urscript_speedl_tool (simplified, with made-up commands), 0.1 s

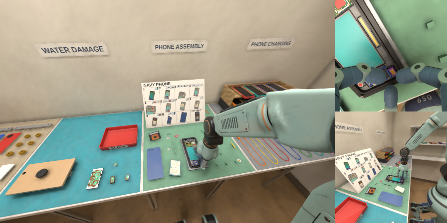R 176 549 274, 0 100 -1, 63 0 -78, 16, tips 0 -16 132, 14 8 132, -14 8 133. Base. Camera 576, 0 64 77, 100 0 0

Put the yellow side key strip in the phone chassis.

speedl(in_tool([0.023, 0.004, 0.002, 0.00, 0.00, -0.09]), a=5)
rq_move(224)
set_thumb([0.000, 0.000, 0.000])
set_index([0.013, 0.011, 0.000])
set_middle([0.000, 0.000, 0.000])
set_base([0.000, 0.000, 0.00])
